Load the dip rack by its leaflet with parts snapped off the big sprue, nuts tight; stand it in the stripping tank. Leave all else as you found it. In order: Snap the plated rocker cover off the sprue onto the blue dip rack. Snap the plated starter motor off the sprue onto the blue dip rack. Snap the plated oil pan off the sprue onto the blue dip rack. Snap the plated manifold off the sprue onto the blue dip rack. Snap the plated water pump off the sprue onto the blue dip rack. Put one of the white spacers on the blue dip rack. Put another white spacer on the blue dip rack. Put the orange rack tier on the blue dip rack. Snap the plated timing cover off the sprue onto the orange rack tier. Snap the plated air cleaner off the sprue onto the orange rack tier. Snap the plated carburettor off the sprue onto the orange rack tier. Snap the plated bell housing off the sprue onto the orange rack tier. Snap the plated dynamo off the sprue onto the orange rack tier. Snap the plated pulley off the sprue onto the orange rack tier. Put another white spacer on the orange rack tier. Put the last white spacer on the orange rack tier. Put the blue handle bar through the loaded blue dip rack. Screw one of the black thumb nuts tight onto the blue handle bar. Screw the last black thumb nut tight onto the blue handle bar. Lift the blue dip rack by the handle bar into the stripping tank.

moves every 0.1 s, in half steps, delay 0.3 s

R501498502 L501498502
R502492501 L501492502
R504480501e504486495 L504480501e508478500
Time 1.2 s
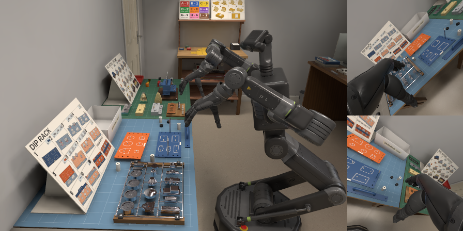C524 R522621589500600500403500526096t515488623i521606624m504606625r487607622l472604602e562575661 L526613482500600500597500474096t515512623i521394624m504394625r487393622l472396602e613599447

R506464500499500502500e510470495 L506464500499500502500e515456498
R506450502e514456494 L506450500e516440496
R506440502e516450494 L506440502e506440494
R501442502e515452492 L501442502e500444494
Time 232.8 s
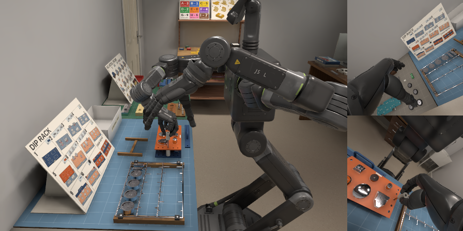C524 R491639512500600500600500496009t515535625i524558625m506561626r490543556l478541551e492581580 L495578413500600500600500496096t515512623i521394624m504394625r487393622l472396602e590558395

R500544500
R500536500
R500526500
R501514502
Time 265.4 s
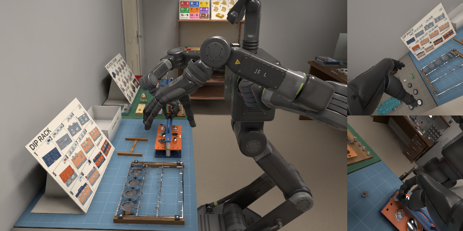C524 R493643566500600500598500522011t509533625i529555625m511563625r490542562l478540555e502581623 L495578413500600500600500496096t515512623i521394624m504394625r487393622l472396602e590558395

Rt507511497i496498498m497492498
Rt508511497i495498498m496492498
Ri495497498m496491498
Rt507512497i495496498m496491498
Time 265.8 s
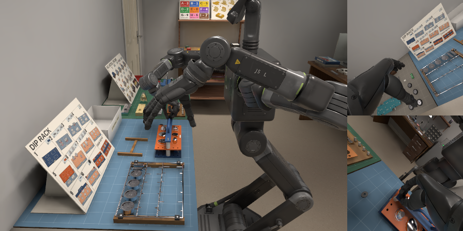C524 R493643566500600500597500522011t511533625i526556626m511562626r490542562l478540555e502581623 L495578413500600500600500496096t515512623i521394624m504394625r487393622l472396602e590558395

Ri496495498m497491498
hold
Rt503500499i499501499m497499499
R499500503t503497499i501503499m495502499
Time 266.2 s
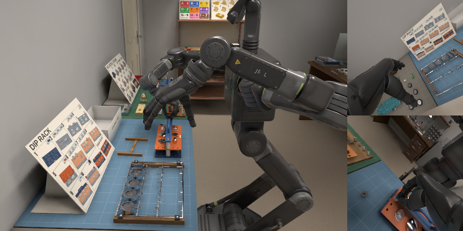C524 R493643566500600500597500522012t516533625i521561626m506558626r490542562l478540555e502581623 L495578413500600500600500496096t515512623i521394624m504394625r487393622l472396602e590558395

Rt502497499i502503499
Rt497497500i505501500m500505500
Rt491498500i508497500m506507500
Rt487500500i509493500m510508500
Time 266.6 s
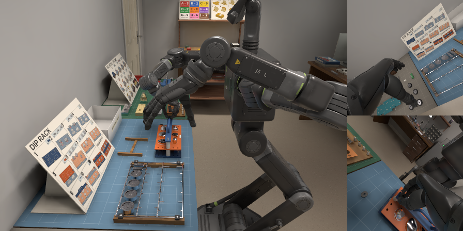C524 R493643566500600500597500522013t520532625i519564625m502556625r490542562l478540555e502581623 L495578413500600500600500496096t515512623i521394624m504394625r487393622l472396602e590558395

Rt490502500i507492500m509505500
Rt495505500i502493500m506500500
Rt501509499i497493499m502494499
Rt504512498i494493499m499491499
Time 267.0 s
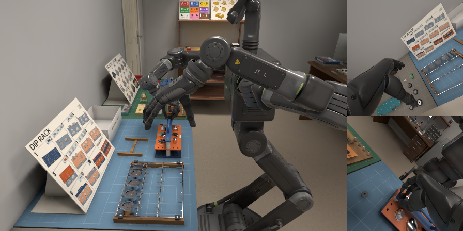C524 R493643566500600500598500522018t513529625i528562625m506563625r490542562l478540555e502581623 L495578413500600500600500496096t515512623i521394624m504394625r487393622l472396602e590558395

Rt506510498i495496499m498492498
Rt507510498m498493498
Ri497497498m498493498
Rt507510497i496497498m497493498
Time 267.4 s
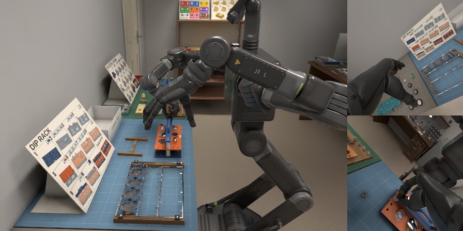C524 R493643566500600500597500522010t509534625i528555625m511562625r490542562l478540555e502581623 L495578413500600500600500496096t515512623i521394624m504394625r487393622l472396602e590558395

Rt507511497i495497498m496493498
Rt507511497i495497498m496492498
Rt506511497i495496498m497492498
Rt505512497i496495498m498492498
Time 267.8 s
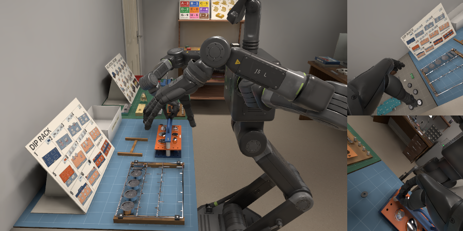C524 R493643566500600500597500522011t512533625i526558626m510561626r490542562l478540555e502581623 L495578413500600500600500496096t515512623i521394624m504394625r487393622l472396602e590558395

Ri496495498m498492498
R499500503t502501499i498500499m498498500
Rt502498499i500503499m496501500
Rt502497500i502504500m496502500
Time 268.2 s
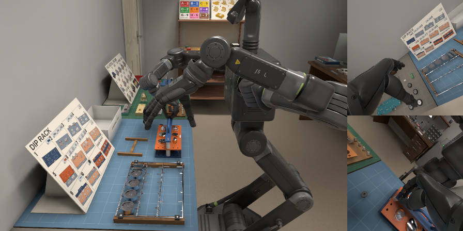C524 R493643566500600500597500522011t518533625i521561626m505557626r490542562l478540555e502581623 L495578413500600500600500496096t515512623i521394624m504394625r487393622l472396602e590558395

Rt499497500i504502500m498504500
Rt494497500i507498500m503506500
Rt489499500i509494500m508508500
Rt488500500i508492500m510506500
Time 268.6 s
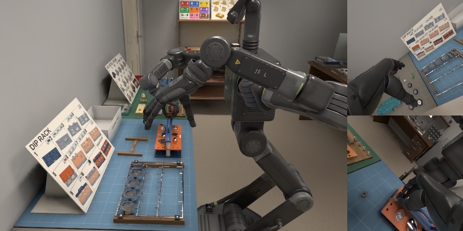C524 R493643566500600500597500522014t521532625i520564625m501557626r490542562l478540555e502581623 L495578413500600500600500496096t515512623i521394624m504394625r487393622l472396602e590558395

Rt493503500i504493500m507502500
Rt499508499i498493499m503496499
Rt503512498i495493499m500492499
Rt504513497i494494498m499492498
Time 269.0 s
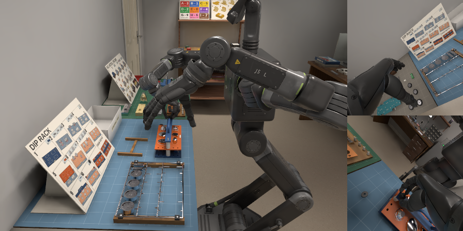C524 R493643566500600500598500522018t513529625i528561625m506564626r490542562l478540555e502581623 L495578413500600500600500496096t515512623i521394624m504394625r487393622l472396602e590558395

Rt506510498i496497499m499493498
Rm498493498
Rt507509498i497498499m497493498
Rt507510497i496498498m496492498
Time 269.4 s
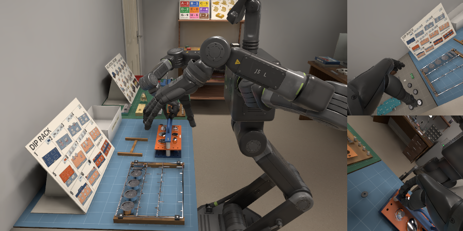C524 R493643566500600500597500522009t509534625i528555625m511562626r490542562l478540555e502581623 L495578413500600500600500496096t515512623i521394624m504394625r487393622l472396602e590558395

Rt508510497i495498498m496492498
Rt507511497i495497498m496492498
Rt506512497i495496498m497491498
Rt505512497
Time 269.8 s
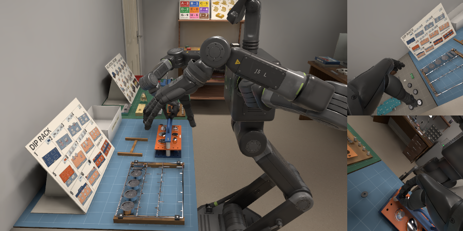C524 R493643566500600500597500522011t512533625i525557626m509561626r490542562l478540555e502581623 L495578413500600500600500496096t515512623i521394624m504394625r487393622l472396602e590558395

Ri497495498m499492498
Rt503499500i500502500m497499500
Rt503497500i501504500m496502500
Rt501496499i503503499
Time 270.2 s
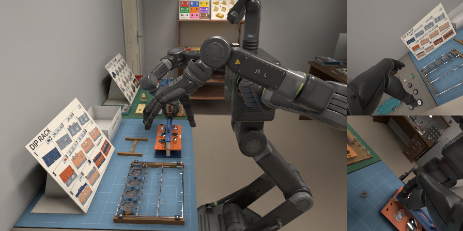C524 R493643566500600500597500522011t518533625i520561626m504557626r490542562l478540555e502581623 L495578413500600500600500496096t515512623i521394624m504394625r487393622l472396602e590558395

Rt496497499i505500499m501506499
Rt490498500i508496500m506507500
Rt487500500i509493500m509507500
Rt490502500i506493500m508504500
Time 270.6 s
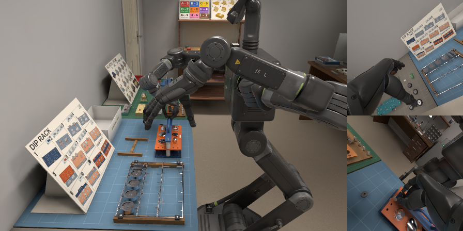C524 R493643566500600500597500522015t522531625i520564625m501557626r490542562l478540555e502581623 L495578413500600500600500496096t515512623i521394624m504394625r487393622l472396602e590558395

Rt496506499i501493499m505499499
Rt502511499i496493499m502494499
Rt504513498i494493499m500492499
Rt506510498i496496499m499492498
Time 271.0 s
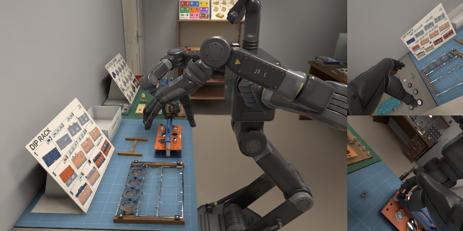C524 R493643566500600500598500522017t509530625i530558625m509565626r490542562l478540555e502581623 L495578413500600500600500496096t515512623i521394624m504394625r487393622l472396602e590558395

Rt506509498i497497499
Rt507509498i497497499m497492498
Ri496498499m496492498
Rt508510497i495498498m496492498
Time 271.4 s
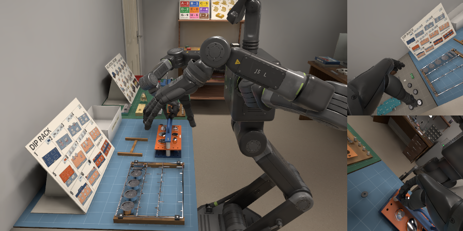C524 R493643566500600500598500522009t509534625i527555625m511562626r490542562l478540555e502581623 L495578413500600500600500496096t515512623i521394624m504394625r487393622l472396602e590558395

Rt508511497i495498498m496491498
Ri495497498
Rt506512496i496496498m497491497
Ri496495498m498491497
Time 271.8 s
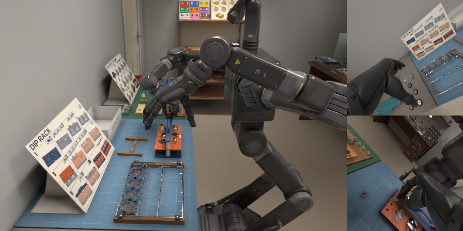C524 R493643566500600500597500522011t512533625i525557626m509561626r490542562l478540555e502581623 L495578413500600500600500496096t515512623i521394624m504394625r487393622l472396602e590558395

Rt503501499i498501499m497497499
Rt503498500i500504500m496500500
Rt502497500i502504500m496502500
R499500503t498497500i505502500m499504500
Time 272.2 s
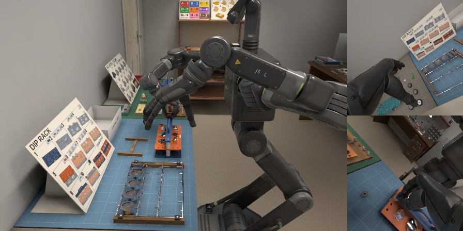C524 R493643566500600500597500522012t519533625i520561626m504557626r490542562l478540555e502581623 L495578413500600500600500496096t515512623i521394624m504394625r487393622l472396602e590558395

Rt492498500i508497500m504506500
Rt488499500i509493500m509507500
Rt488501500i507492500m510506500
Rt494504499i503493499m507501499
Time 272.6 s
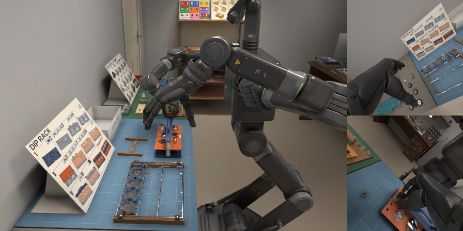C524 R493643566500600500597500522017t521530625i521565626m500558626r490542562l478540555e502581623 L495578413500600500600500496096t515512623i521394624m504394625r487393622l472396602e590558395

Rt500509499i498494499m503496499
Rt504513498i495493498m500492498
Rt507511498i495495499m498491498
Ri496497499
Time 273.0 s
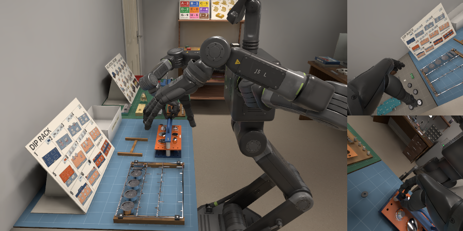C524 R493643566500600500598500522016t508530625i531557625m511565626r490542562l478540555e502581623 L495578413500600500600500496096t515512623i521394624m504394625r487393622l472396602e590558395

hold
Rt507510498i496497499m497492498
Rt507510497i496498498m496491498
Rt508511497i495498498m495491498
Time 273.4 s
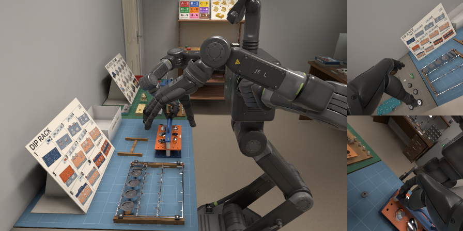C524 R493643566500600500597500522010t510534625i527555625m511562626r490542562l478540555e502581623 L495578413500600500600500496096t515512623i521394624m504394625r487393622l472396602e590558395

Ri495497498m496491498
Rt506512496m497491497
Ri496495498m498491498
Rt503502499i498500499m498497499
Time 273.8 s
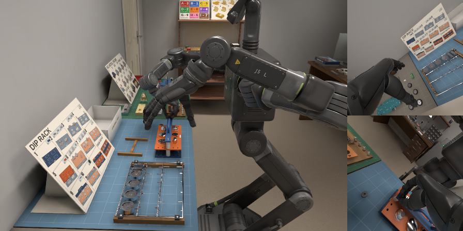C524 R493643566500600500597500522012t514532625i524559626m508561626r490542562l478540555e502581623 L495578413500600500600500496096t515512623i521394624m504394625r487393622l472396602e590558395

R499500503t503499500i500502500m496500500
Rt503497500i501503500m496502500
Rt500497500i503502500m497503500
Rt495497500i506499500m502506500
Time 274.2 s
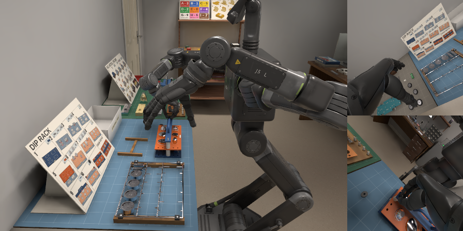C524 R493643566500600500597500522011t519533625i519562626m504556626r490542562l478540555e502581623 L495578413499600500600501496096t515512623i521394624m504394625r487393622l472396602e590558395

Rt489498500i509495500m507507500
Rt488500500i509492500m510507500
Rt491503499i505493499m508503499
Rt498507499i500493499m504497499
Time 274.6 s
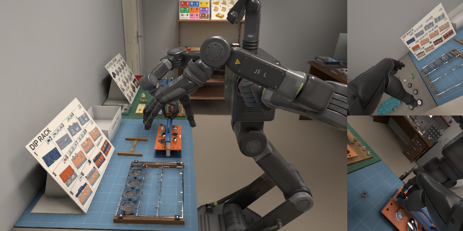C524 R493643566500600500597500522018t520530625i522565626m501560626r490542562l478540555e502581623 L495578413500600500600500496096t515512623i521394624m504394625r487393622l472396602e590558395

Rt503512498i495493498m501493498
Rt505513498i494493498m499491499
Rt506510499i496496499
Rt507509498i496497499m498493498
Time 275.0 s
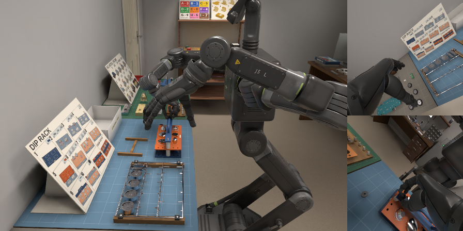C524 R493643566500600500598500522016t508530625i531557625m510565625r490542562l478540555e502581623 L495578413500600500600500496096t515512623i521394624m504394625r487393622l472396602e590558395

Rm497493498
Rt507510497i496497498m496492497
Rt507511497i495497498m496492498
Rt507511497i495496498m496492498
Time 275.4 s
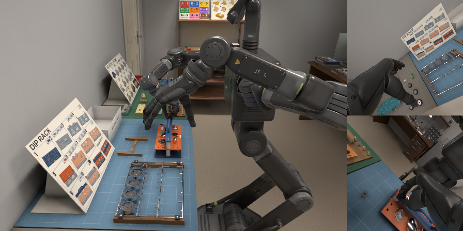C524 R493643566500600500597500522011t510533625i527556626m511562626r490542562l478540555e502581623 L495578413500600500600500496096t515512623i521394624m504394625r487393622l472396602e590558395

Rt507512497i495496498m497492498
Ri496495498m498492498
hold
Rt502500499i499501499m497499500
